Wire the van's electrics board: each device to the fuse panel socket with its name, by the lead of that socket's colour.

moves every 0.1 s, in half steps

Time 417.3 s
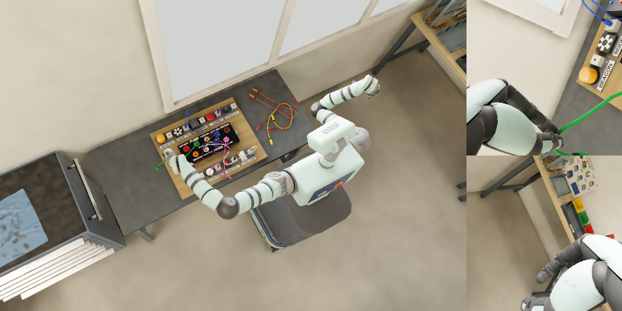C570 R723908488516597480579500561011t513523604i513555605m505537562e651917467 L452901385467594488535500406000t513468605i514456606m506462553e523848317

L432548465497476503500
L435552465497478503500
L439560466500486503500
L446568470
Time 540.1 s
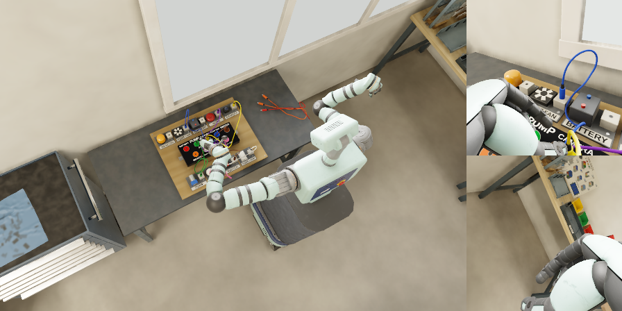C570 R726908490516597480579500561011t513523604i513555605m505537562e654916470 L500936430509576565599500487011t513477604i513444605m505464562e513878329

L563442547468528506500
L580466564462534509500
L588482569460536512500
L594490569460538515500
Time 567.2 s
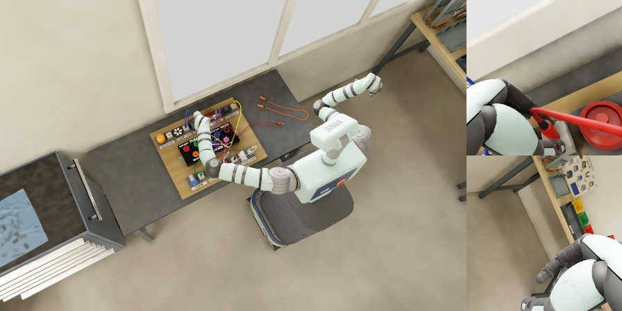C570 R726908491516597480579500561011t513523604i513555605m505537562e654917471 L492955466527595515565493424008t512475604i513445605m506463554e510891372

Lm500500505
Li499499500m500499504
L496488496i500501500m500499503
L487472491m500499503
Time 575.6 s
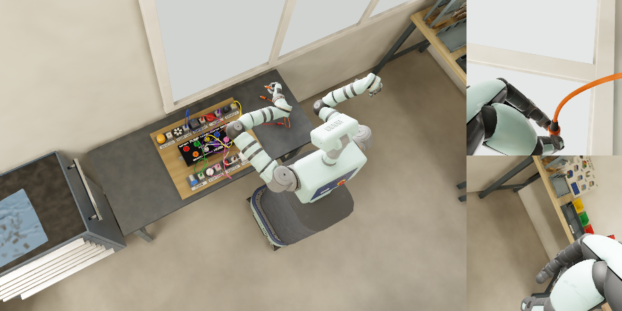C570 R726908491516597480579500561011t513523604i513555605m505537562e654917471 L582905494455571554474548416001t513470604i514451606m506462552e534873413

L501382487533506479500t503477490i504524489e474470469
L504384487533508479500e474478469
L505384486534508480500e479482473
L505386486534508480500e482482475
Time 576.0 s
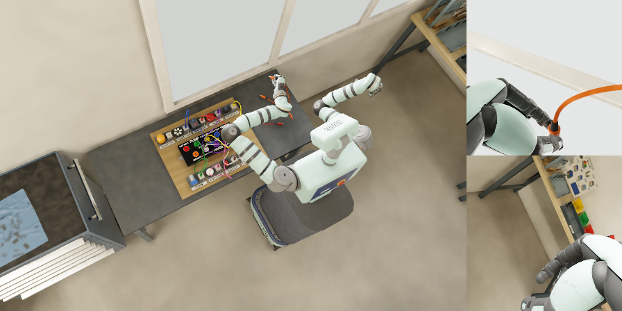C570 R726908491516597480579500561011t513523604i513555605m505537562e654917471 L584879492470561573480571433001t512470604i515451606m506462552e528867406

L504386487536510481500e486480477
L504386487535510483500e486486479
L505386486535512483500e489488482
L506386487532512486500e494484486
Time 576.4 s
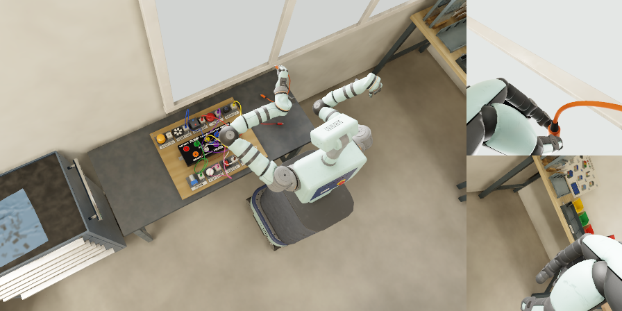C570 R726908491516597480579500561011t513523604i513555605m505537562e654917471 L585853490484543589486588455001t512470604i515451606m506462552e525863402

L506382487528510487500t505478490e501474490
L506386487522506490500e504468496
L508384488517504494500e511456494
L507384490510504495500e515450492
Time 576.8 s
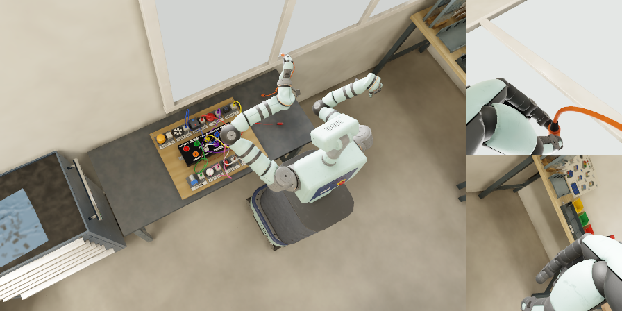C570 R726908491516597480579500561011t513523604i513555605m505537562e654917470 L587827488491531595490594468000t512470604i515451606m506462552e527854400

L508382488506502497500e519444491
L505382488e525442490
L501380484503498500500t506478491e525440485
L482390475501492501500e520446478
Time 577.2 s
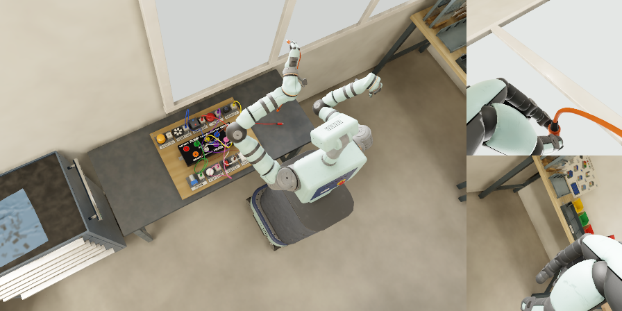C570 R726908491516597480579500561011t513523604i513555605m505537562e654917471 L587802486490529595491595470001t513470604i515451606m506462552e532841397

L460402467501486501500e510456468
L434432456501478499500e495472461
L410464451501470499500e479490451
L398484448500468500500
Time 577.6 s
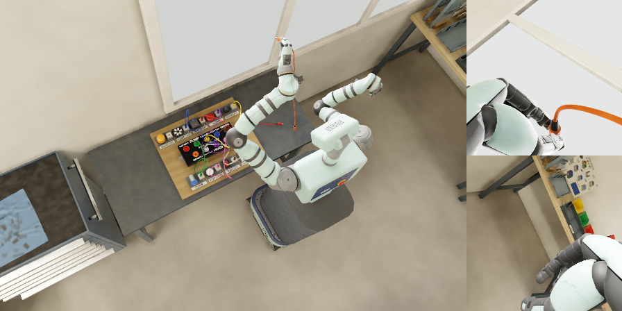C570 R726909491516597480579500561011t513523604i513555605m505537562e654917470 L570789477473529592497595469001t514470604i515451606m506462552e531834388

L397494450500468500500
L399496451500468500500
L399496451500466500500e476508452
L401496451500466500500e479508451
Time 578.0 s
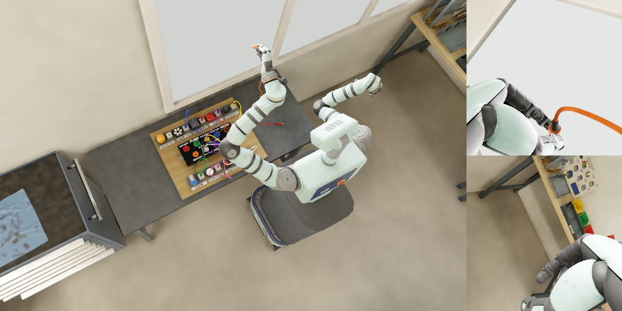C570 R726908491516597480579500561011t513523604i513555605m505537562e654917471 L546789466452529583504595470001t514470604i515451606m506462552e525836376

L401496451500468500500e481512456
L399498451500468500500e482514460
L397498453500466500500e484516464
L399498454500468500500e489512468
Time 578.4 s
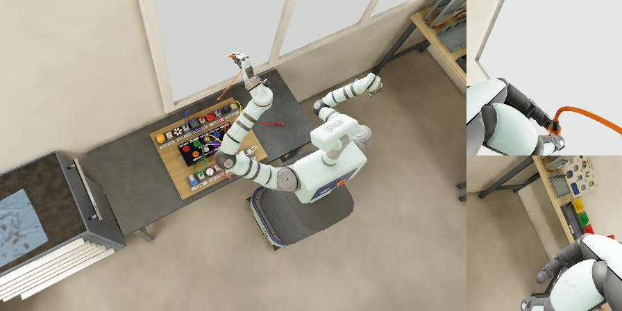C570 R726908491516597480579500561011t513523604i513555605m505537562e654917470 L522789456433529568512595472001t514470604i515451606m506462552e521839367

L403498455500468500500
L410496456500470500500
L419496461500474500500
L429496465500476500500
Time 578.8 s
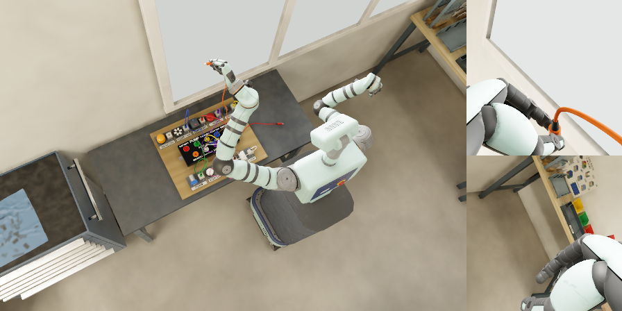C570 R726908491516597480579500561011t513523604i513555605m505537562e654917470 L502789446420529553518595475001t514470604i515451606m506462552e518841361

L439496469500478500500
L449496476500482500500t505477490i503523489
L461496481500486500500
L472496486500490500500t505480491i503520491e501498496
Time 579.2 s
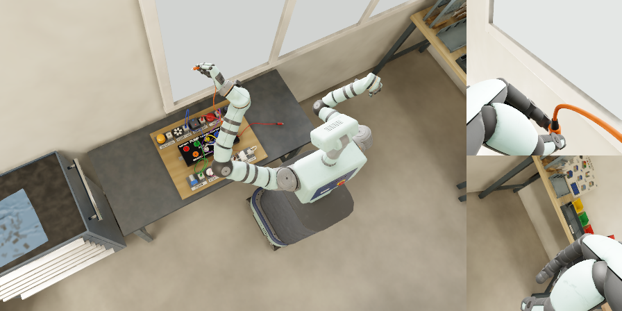C570 R726908491516597480579500561011t513523604i513555605m505537562e654917470 L491789442415529543521595476001t515470604i514451606m506462552e518843359

L483496490500494500500t503486495i502513495
L494496492t500489496i501510496
hold
Lt498489496i502511496
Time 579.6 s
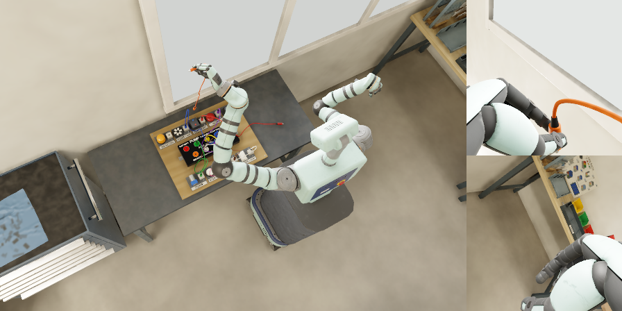C570 R726908491516597480579500561011t513523604i513555605m505537562e654917470 L488789440414529541521595477001t517470604i513450606m506462552e518842358

hold
hold
hold
L504498498
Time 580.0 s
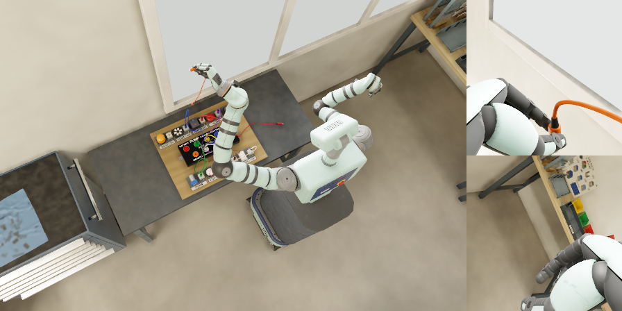C570 R726908491516597480579500561011t513523604i513555605m505537562e654917470 L488789440414529541521595477001t516470604i513450606m506462552e518842358

L507498498
Lt498489497i502512496
hold
hold
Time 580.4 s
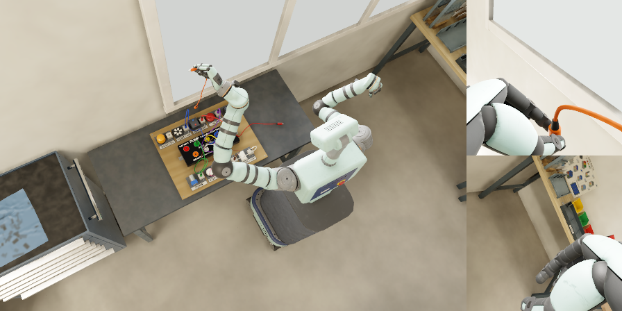C570 R726908491516597480579500561011t513523604i513555605m505537562e654917470 L489789440414529541521595477002t514471605i513451606m506462552e518842358

hold
hold
hold
hold
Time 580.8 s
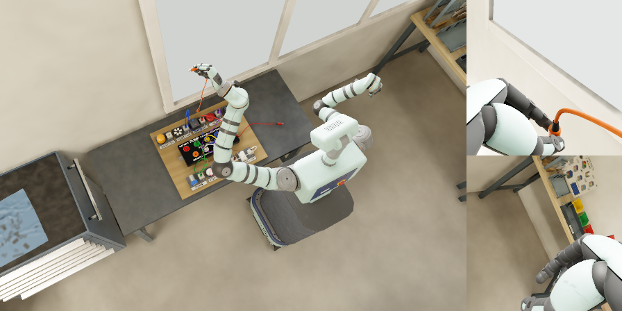C570 R726908491516597480579500561011t513523604i513555605m505537562e654917470 L489789441414529541521595477002t513471605i513451606m506462552e518842358

hold
hold
hold
hold
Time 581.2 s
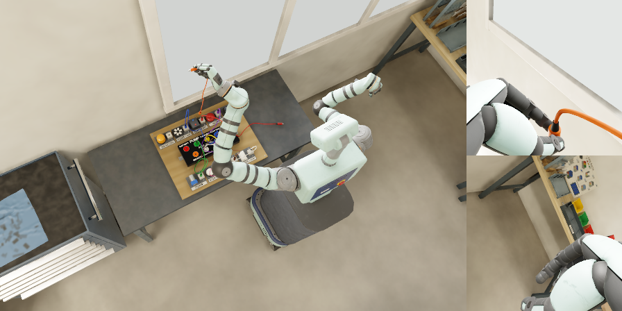C570 R726908491516597480579500561011t513523604i513555605m505537562e654917470 L489789441414529541521595477002t513471605i513451606m506462552e518842358

hold
hold
hold
hold
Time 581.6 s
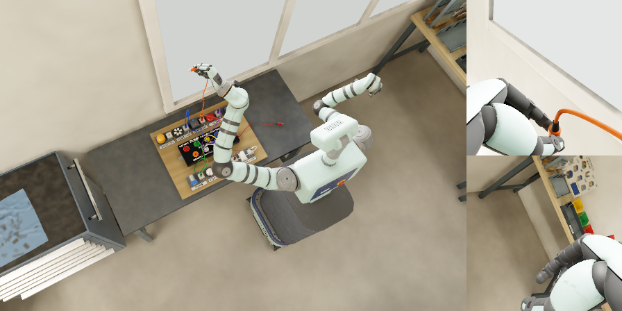C570 R726908491516597480579500561011t513523604i513555605m505537562e654917470 L489789441414529541521595477002t513471605i513451606m506462552e518842358

hold
hold
hold
hold
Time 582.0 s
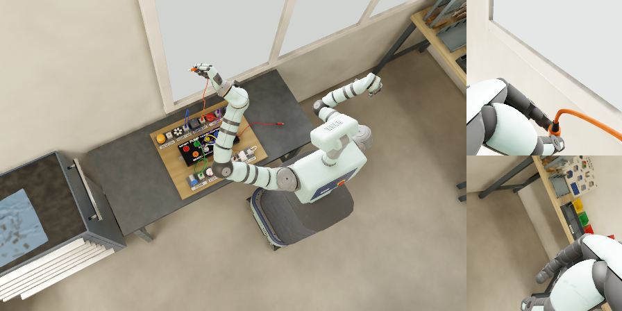C570 R726908491516597480579500561011t513523604i513555605m505537562e654917470 L489789441414529541521595477002t513471605i513451606m506462552e518842358

hold
hold
hold
hold
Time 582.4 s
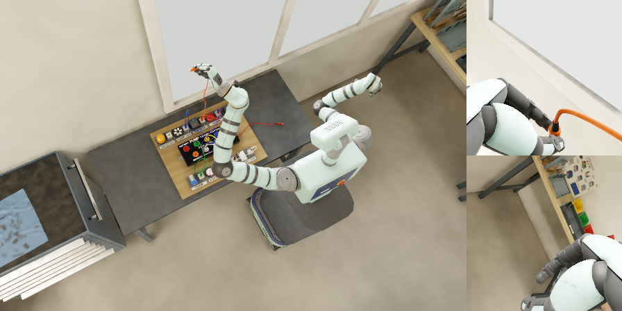C570 R726908491516597480579500561011t513523604i513555605m505537562e654917470 L489789441414529541521595477002t513471605i513451606m506462552e518842358

hold
hold
Lt502487496i502511497
hold
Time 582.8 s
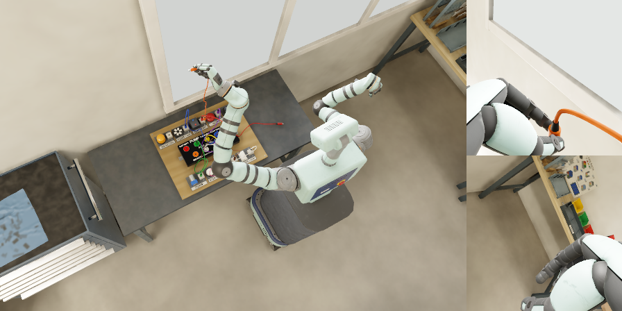C570 R726908491516597480579500561011t513523604i513555605m505537562e654917470 L489789441414529541521595477002t513471605i514450606m506462552e518842358

hold
hold
hold
hold
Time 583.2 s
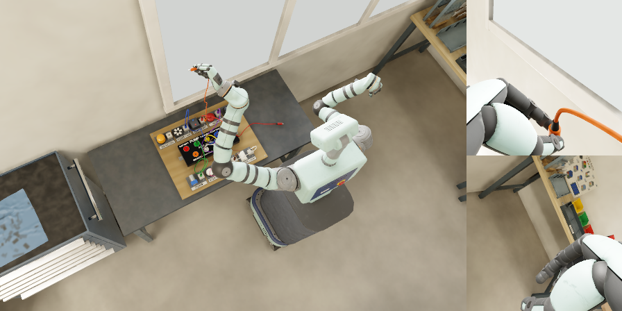C570 R726908491516597480579500561011t513523604i513555605m505537562e654917470 L489789441414529541521595477002t513470605i514450607m506462552e518842358

hold
hold
hold
hold
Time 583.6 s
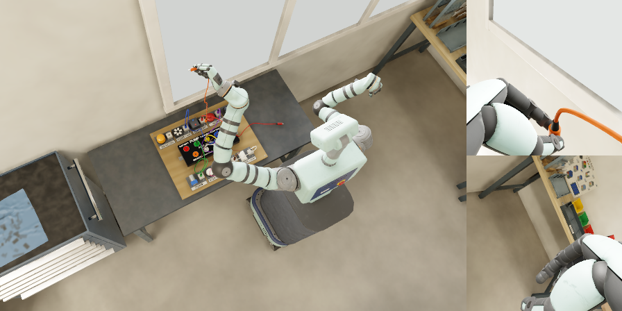C570 R726908491516597480579500561011t513523604i513555605m505537562e654917470 L489789441414529541521595477002t513470605i514450607m506462552e518842358

hold
hold
hold
hold
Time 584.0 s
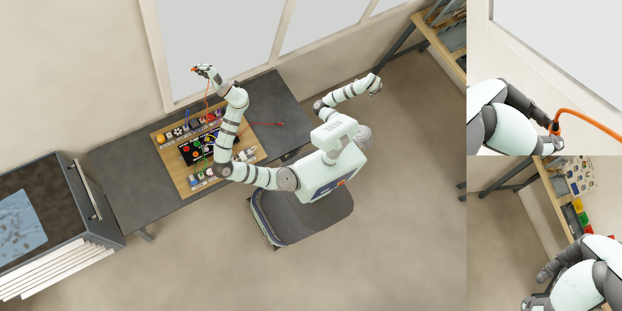C570 R726908491516597480579500561011t513523604i513555605m505537562e654917470 L489789441414529541521595477002t513470605i514450607m506462552e518842358

hold
hold
hold
hold
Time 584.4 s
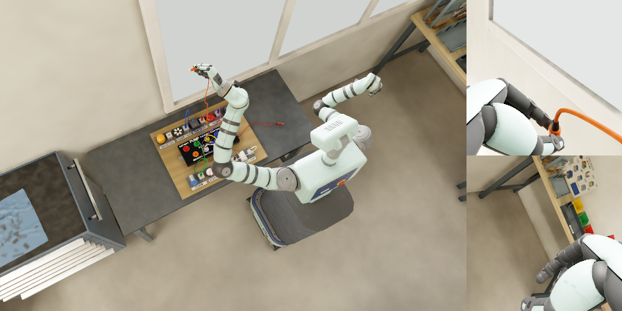C570 R726908491516597480579500561011t513523604i513555605m505537562e654917470 L489789441414529541521595477002t513470605i514450607m506462552e518842358

hold
hold
hold
hold
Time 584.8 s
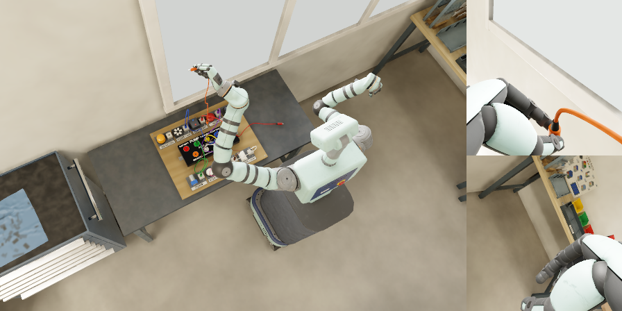C570 R726908491516597480579500561011t513523604i513555605m505537562e654917470 L489789441414529541521595477002t513470605i514450607m506462552e518842358

hold
hold
hold
hold
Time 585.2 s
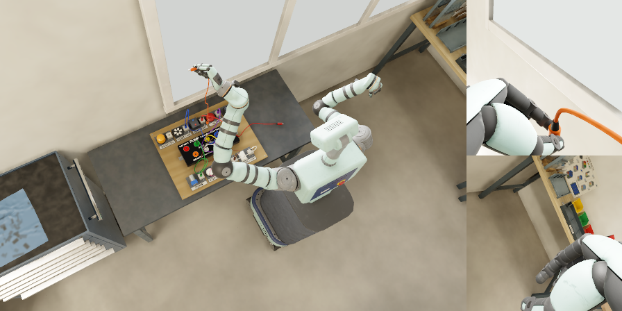C570 R726908491516597480579500561011t513523604i513555605m505537562e654917470 L489789441414529541521595477002t513470605i514450607m506462552e518842358

hold
Lt503488496i501512496
hold
hold
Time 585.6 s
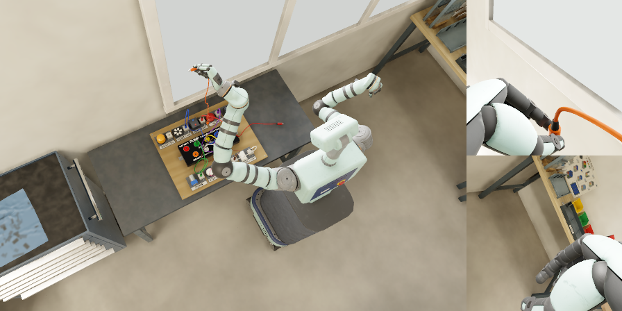C570 R726908491516597480579500561011t513523604i513555605m505537562e654917470 L489789441414529541521595477002t514470605i513450606m506462552e518842358

hold
hold
hold
hold
B500502500
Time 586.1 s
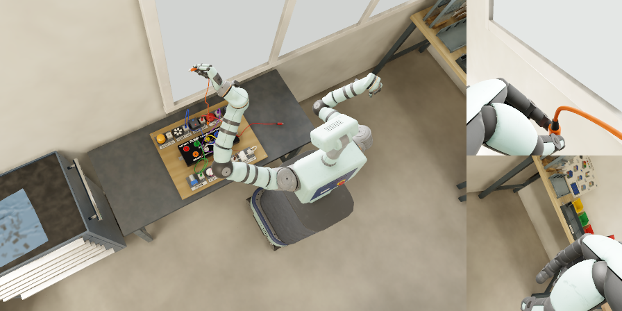C570 R726908491516597480579500561011t513523604i513555605m505537562e654917470 L489789441414529541521595477002t514470605i513450606m506462552e518842358

B498509500
B496518500
B494527500
B492536500
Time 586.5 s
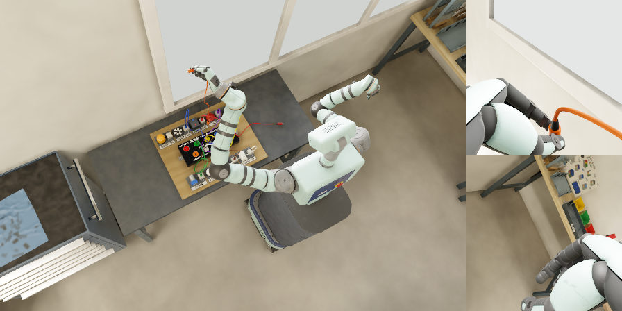C570 R722909487515597479579501561011t513523604i513555605m505537562e649917466 L485789437413529541521595477002t514470605i513450606m506462552e512843353

B490544500
L494498492 B489550500
B488556500
B487560500
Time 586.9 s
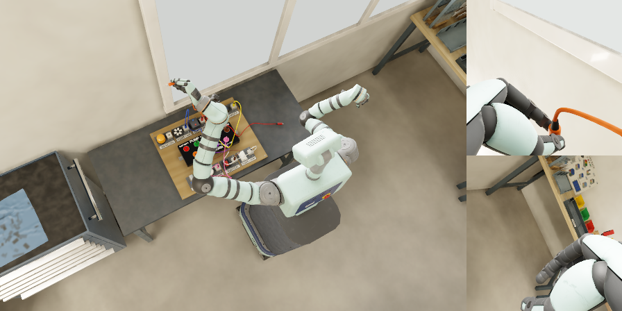C570 R704908471516597480579500561011t513523604i513555605m505537562e632917451 L466789421414529541521595477002t514470605i513450606m506462552e495842339

B487563500
B486565500
Lt501488496 B486565500
B486564500
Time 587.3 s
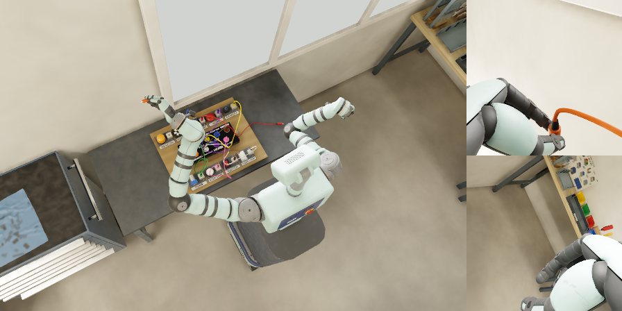C570 R681908452516597480579500561011t513523604i513555605m505537562e609917432 L444789402414529541521595477002t514470605i513450606m506462552e473842320

B487563500
B488559500
B489553500
B490547500
